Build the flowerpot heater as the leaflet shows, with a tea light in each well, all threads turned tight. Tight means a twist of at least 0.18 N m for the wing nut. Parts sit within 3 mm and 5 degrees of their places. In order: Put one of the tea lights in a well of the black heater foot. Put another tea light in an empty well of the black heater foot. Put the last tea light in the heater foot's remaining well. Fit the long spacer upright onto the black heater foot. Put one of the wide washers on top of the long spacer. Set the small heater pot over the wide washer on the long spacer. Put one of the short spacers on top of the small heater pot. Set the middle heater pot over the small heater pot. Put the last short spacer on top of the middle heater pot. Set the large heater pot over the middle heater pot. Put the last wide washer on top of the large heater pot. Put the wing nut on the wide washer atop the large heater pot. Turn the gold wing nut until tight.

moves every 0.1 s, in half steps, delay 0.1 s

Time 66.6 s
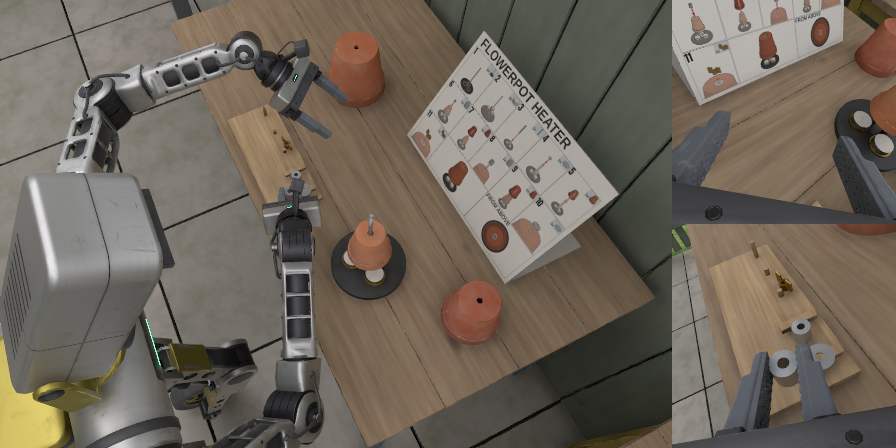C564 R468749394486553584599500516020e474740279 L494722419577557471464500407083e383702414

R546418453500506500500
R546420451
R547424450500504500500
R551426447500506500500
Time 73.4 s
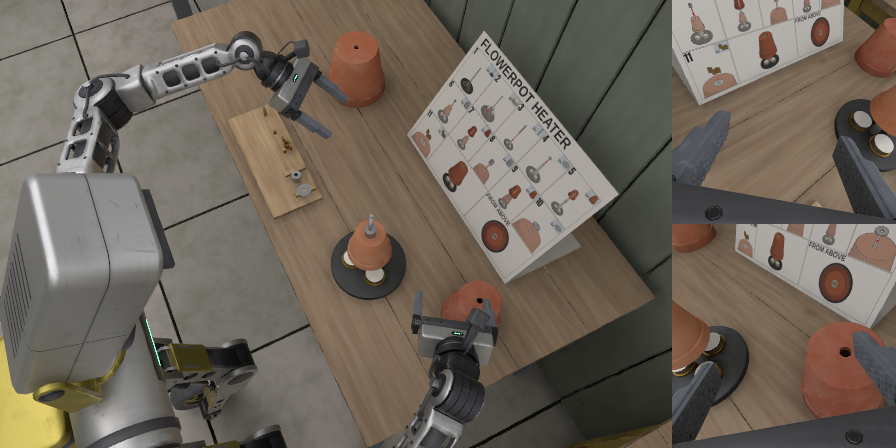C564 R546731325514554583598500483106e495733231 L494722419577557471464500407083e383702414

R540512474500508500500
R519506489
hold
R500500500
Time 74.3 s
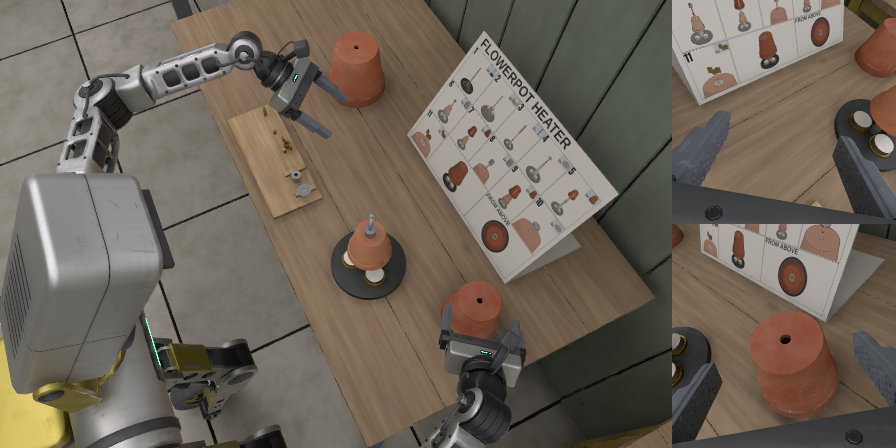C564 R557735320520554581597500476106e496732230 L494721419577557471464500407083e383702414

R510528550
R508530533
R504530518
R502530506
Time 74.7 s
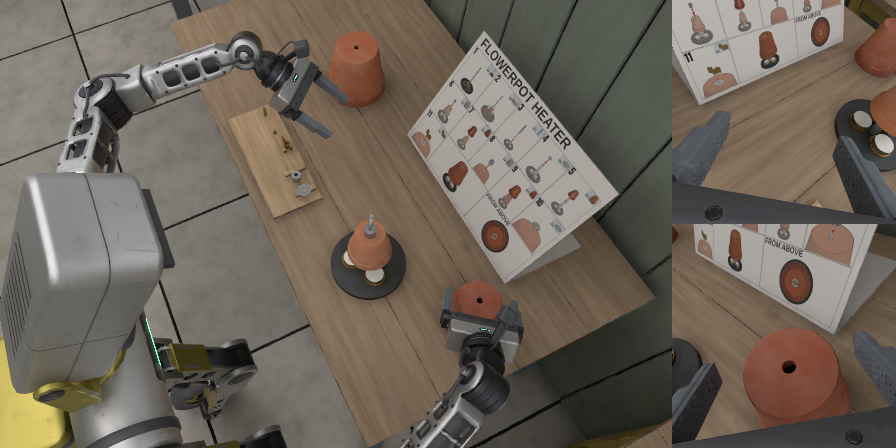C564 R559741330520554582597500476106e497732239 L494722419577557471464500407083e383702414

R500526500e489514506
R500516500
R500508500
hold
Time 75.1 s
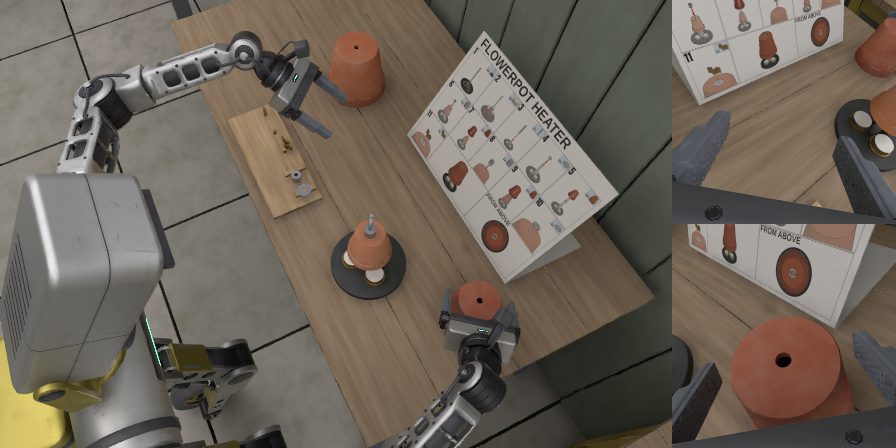C564 R559746331520554582597500476106e496734240 L494722419577557471464500407083e383702414

hold
R500500500500500500467
hold
hold
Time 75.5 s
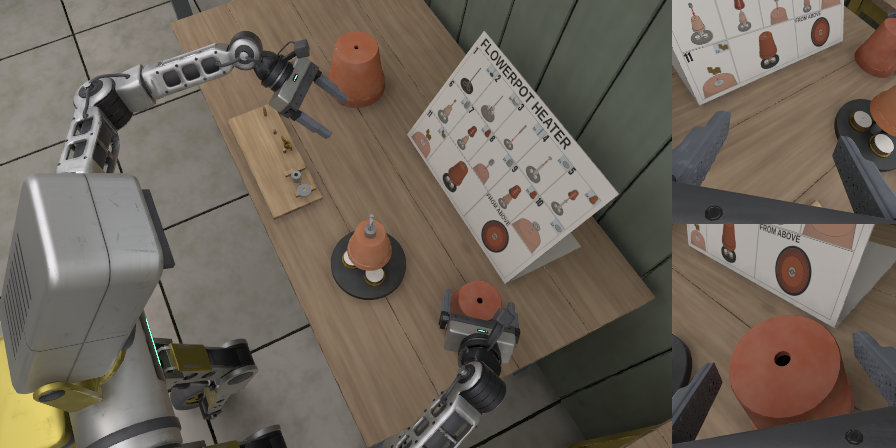C564 R559747331520554582597500476095e495734240 L494722419577557471464500407083e383702414

hold
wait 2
R498476501
R498450501
R493430503502498499500
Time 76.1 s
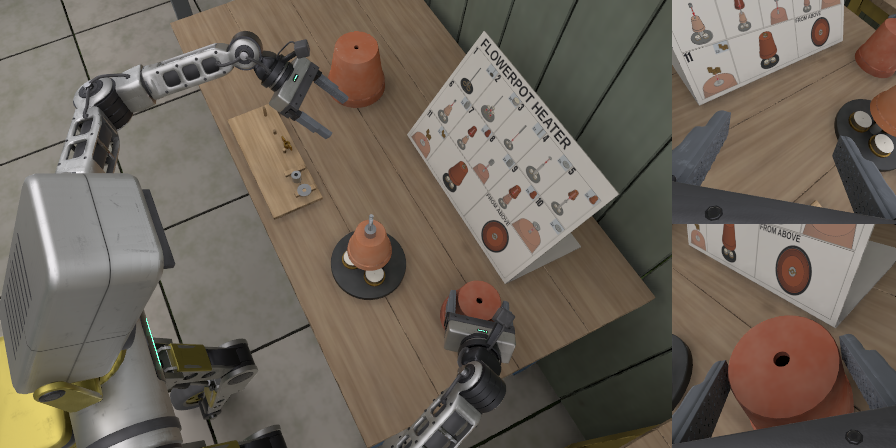C564 R559745331520555581597500476087e496734240 L494722419577557471464500407083e383702414

R482426504500494500500
R471414509500490500500
R459406511502486499500
R454404513502484499500
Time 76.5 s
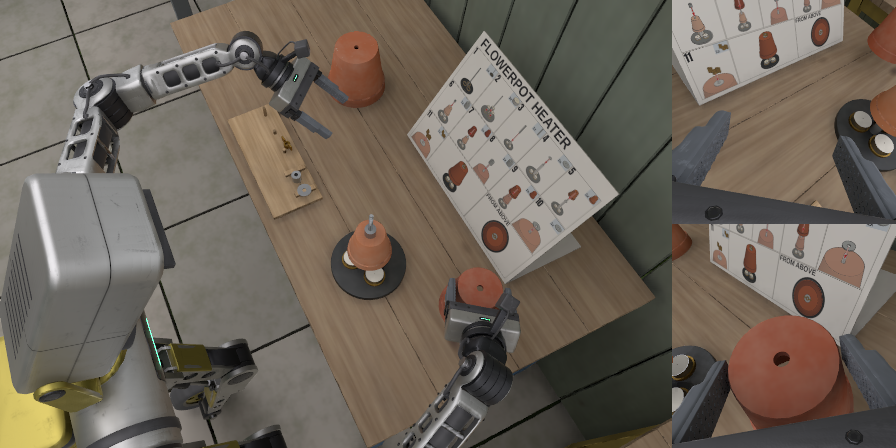C564 R555729332516555582598500480087e500728240 L494722419577557471464500407083e383702414

R454404513500482500500
R454404513500482500500e520460525
R454404513502484499500
R456406512502484499500
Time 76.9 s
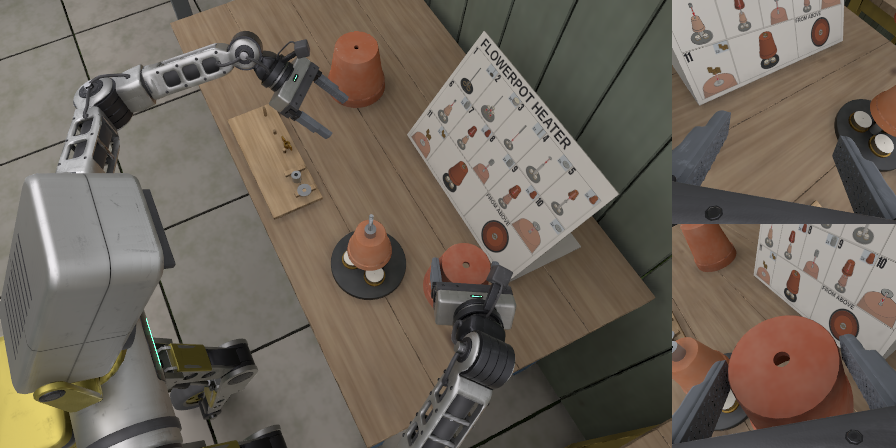C564 R545708335505555583600500493087e505720243 L494722419577557471464500407083e383702414

R457414512500486500500
R467434508500490500500
R479456506502492499500
R491480504
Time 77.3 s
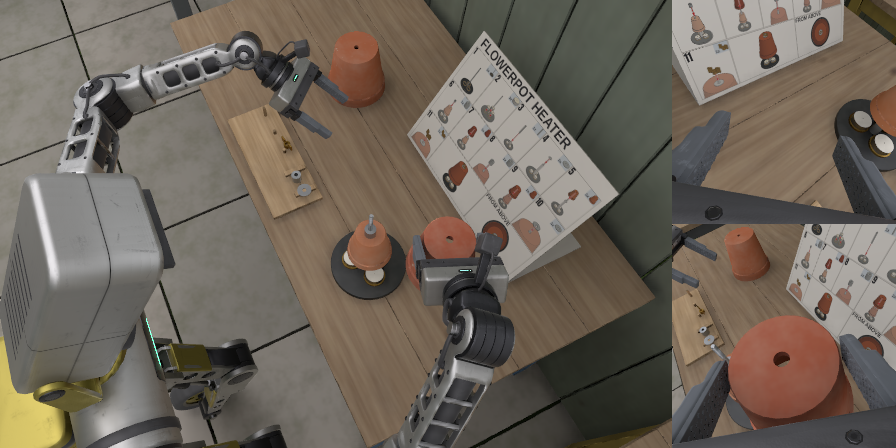C564 R536690337497555583600500503087e508710248 L494722419577557471464500407083e384702414

R498494501
hold
hold
R482498515
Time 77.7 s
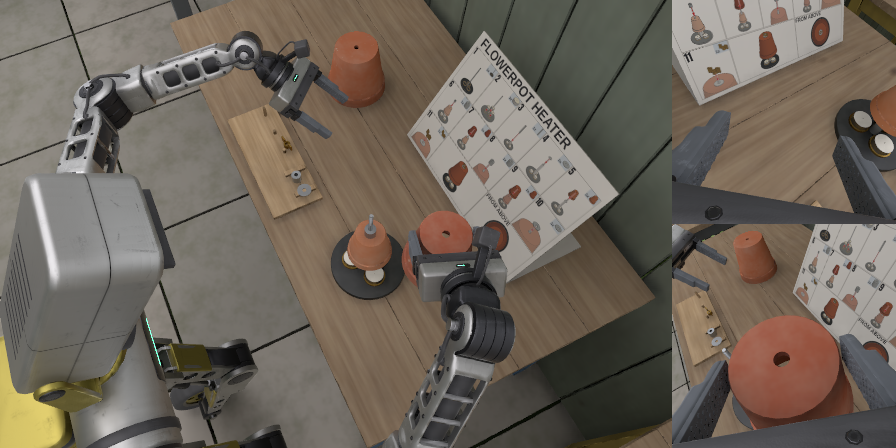C564 R535688338496554584600500505087e509708249 L494722419577557471464500407083e384702414

R461498532
R445498546e492508531
R438498551e491508538
R437500554
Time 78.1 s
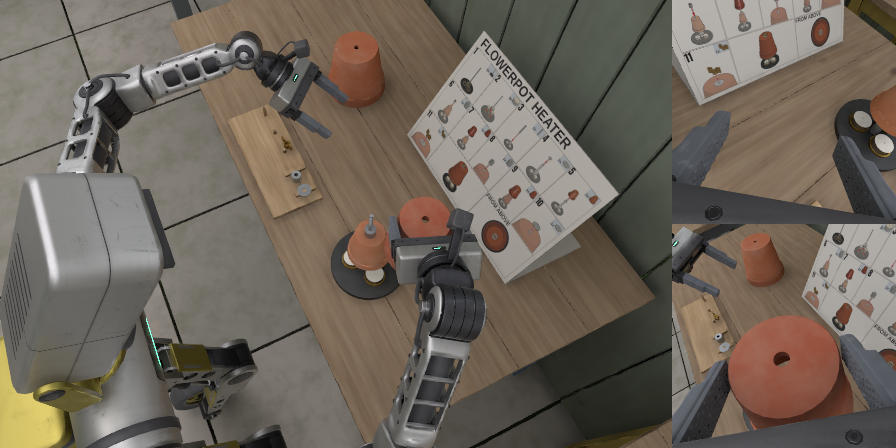C564 R526687346496554584600500505087e508709253 L494722419577557471464500407083e383702414

R436500552
R436500552
R440506550
R460534534
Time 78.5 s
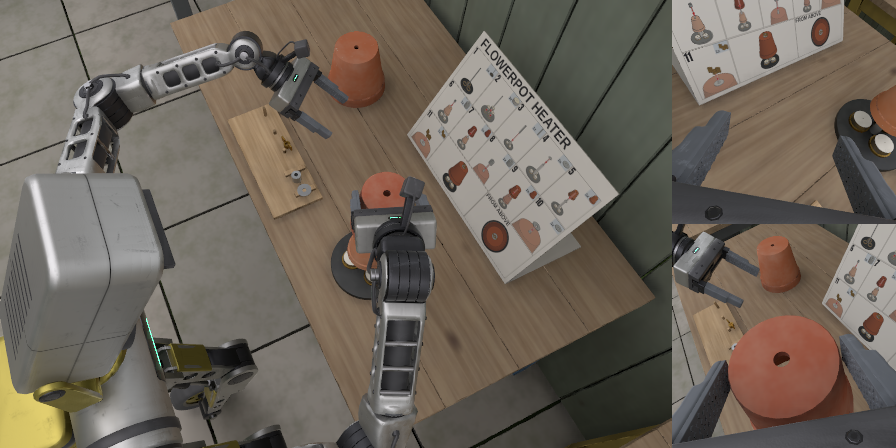C564 R512688357496555584600500505087e506710261 L494722419577557471464500407083e384702414

R482564513
R498580501e480560482
R501580497
R499566498
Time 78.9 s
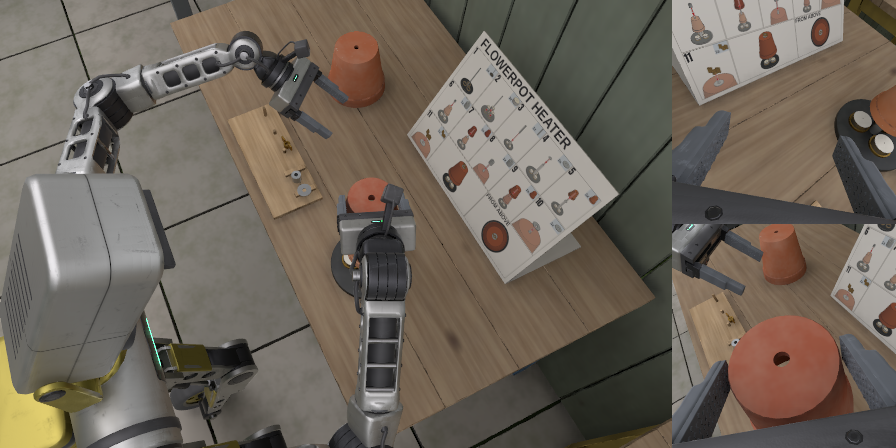C564 R508702361496554584600500505087e502718261 L494722419577557471464500407083e384702414

R499548498
R500532500
R500524500
R500518500
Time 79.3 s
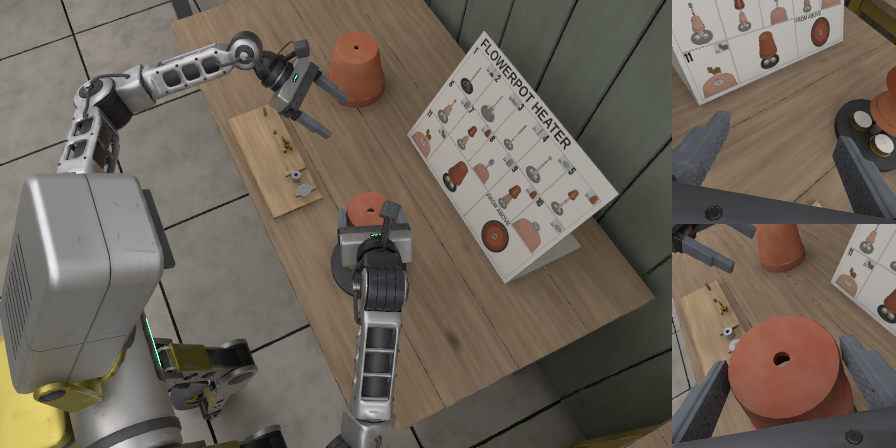C564 R508712361496554584600500505087e499725258 L494722419577557471464500407083e383702414

R499516498
R499510498
hold
hold
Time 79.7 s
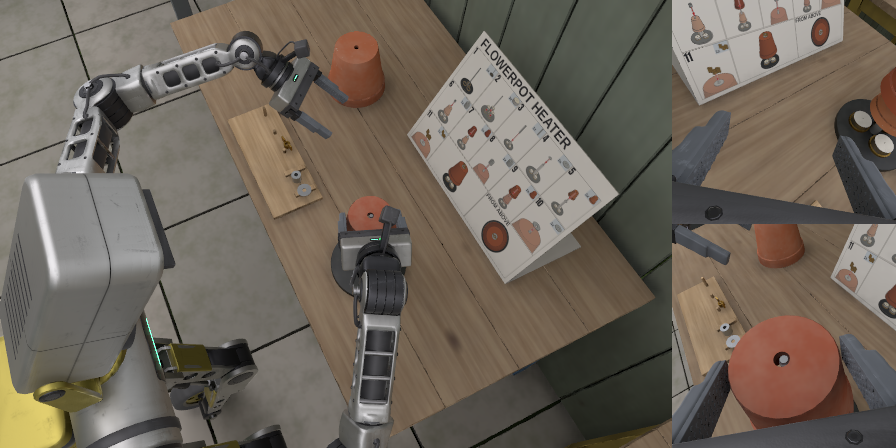C564 R508716360496554584600500505087e498727257 L494722419577557471464500407083e383702414

hold
R500518500
R503540501
R503546501
R502538499
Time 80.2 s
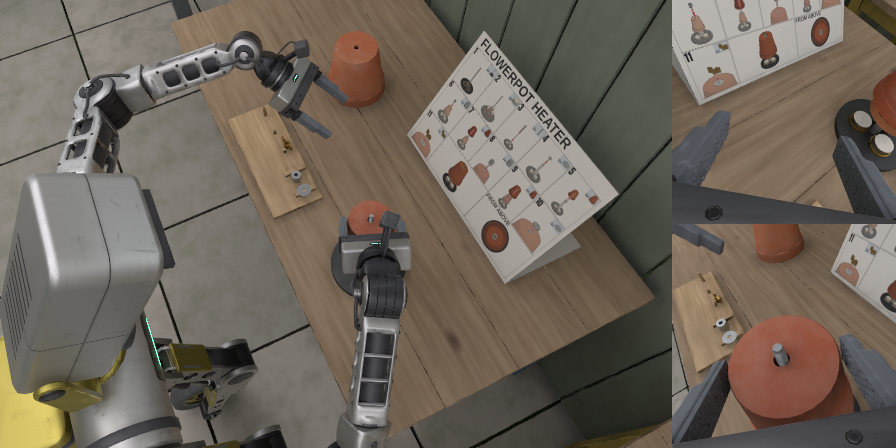C564 R508722361496554584600500505087e497730255 L494722419577557471464500407083e383702414

R501528497
R501518497
R500508500
R500504500500500500517
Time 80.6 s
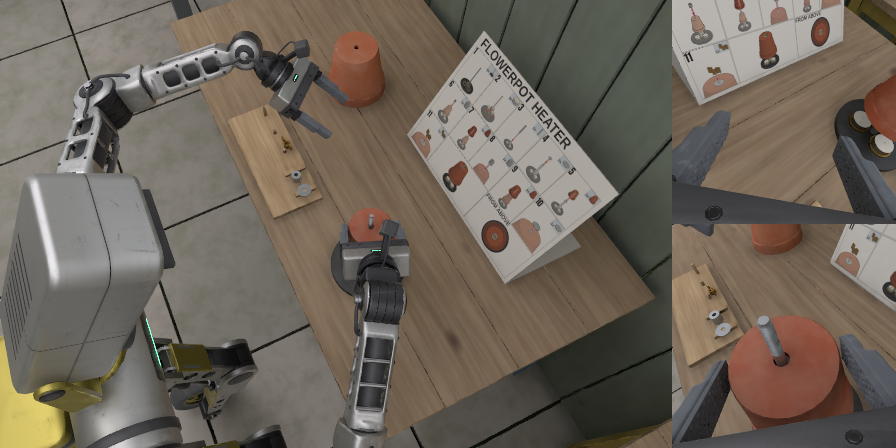C564 R509727361496554584600500505087e495733254 L494722419577557471464500407083e383702414

hold
hold
R500502500
hold
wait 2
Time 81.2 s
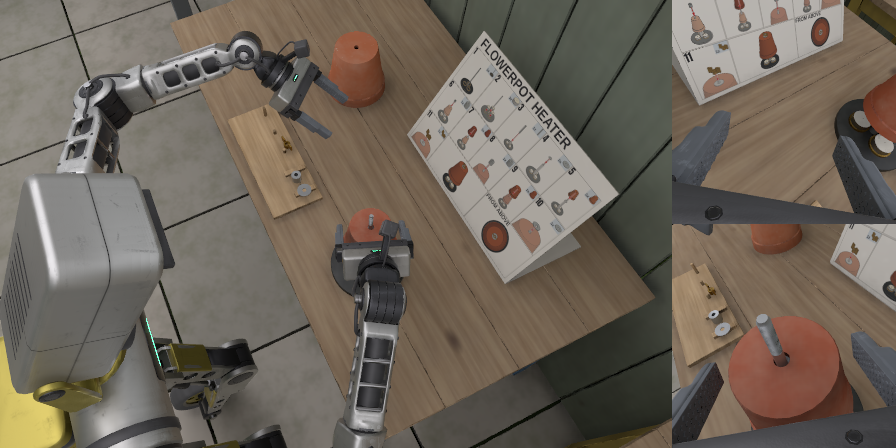C564 R509727361496554584600500505104e495733253 L494722419577557471464500407083e383702414

R500482478 L484514497500508500485
R503464452 L464530496501516502460
R510464424500498500500 L447544494503524503500
R515476404498496501500e506500431 L438552494503530503486
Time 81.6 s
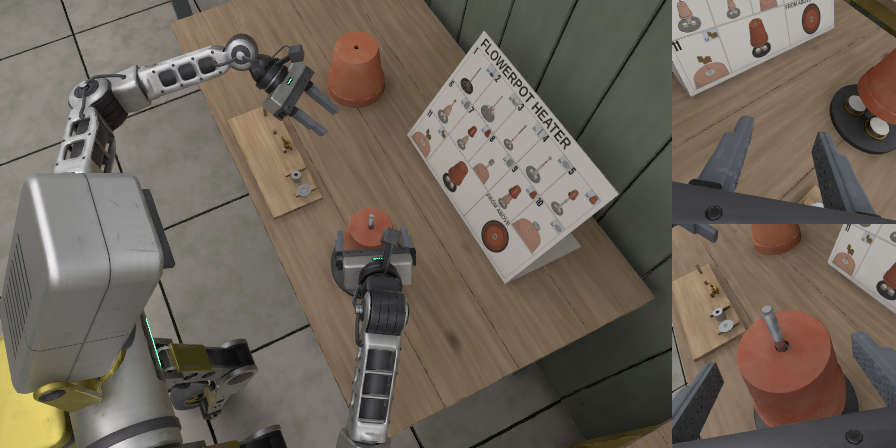C564 R509723353496554584600500505104e497732250 L489726418573558465457500410043e381702414

R523490395496492500500 L433556493501532504500
R529500395496490500500 L433558493501532504500
R533504394498490501500 L436556494501532502500
R530506399498490501500 L438552495503530501500
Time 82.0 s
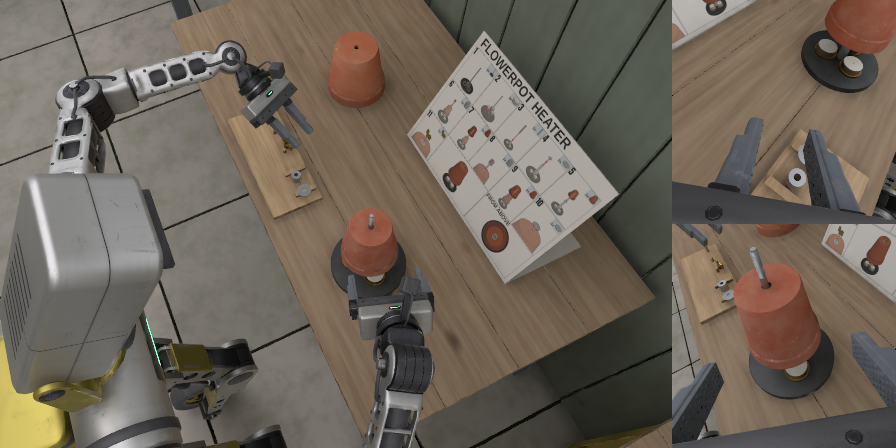C564 R514721331491556582599500511104e497731233 L474739417562560449437500423034e376701413

R524506421497492499500 L452540497503522501500
R518504446497494499500 L469526497501514502500
R509502473498496501500 L485514499501508502500
hold
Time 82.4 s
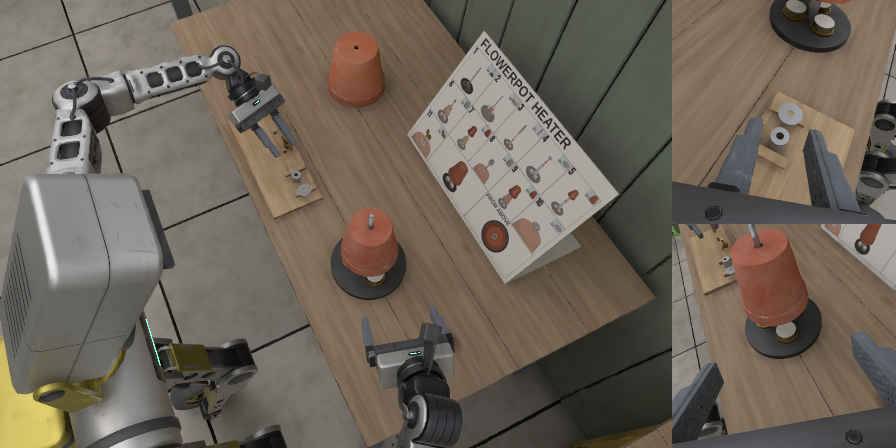C564 R519722315487557581599500516104e495730219 L465746416553561442426500433034e374702413

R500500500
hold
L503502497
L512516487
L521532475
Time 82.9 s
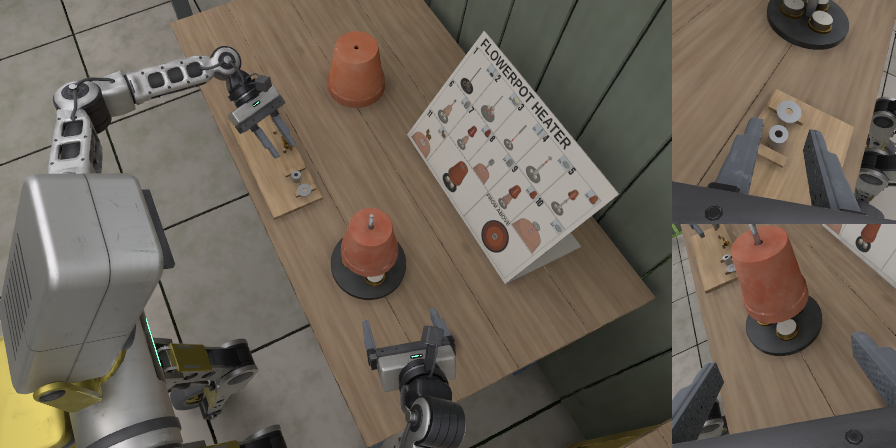C564 R519722315487557581599500516104e495729219 L465747416553561441426500433034e374702413

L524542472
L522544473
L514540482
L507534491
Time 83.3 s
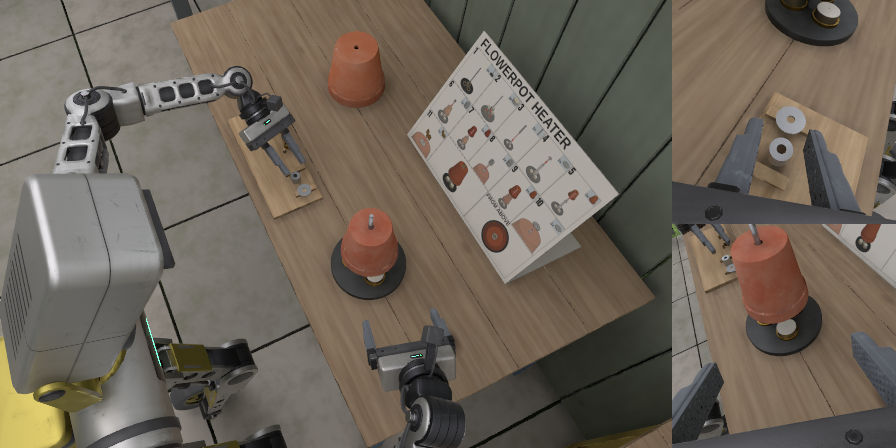C564 R519722315487557581599500516104e495729219 L470756410553561441425500433034e377707412

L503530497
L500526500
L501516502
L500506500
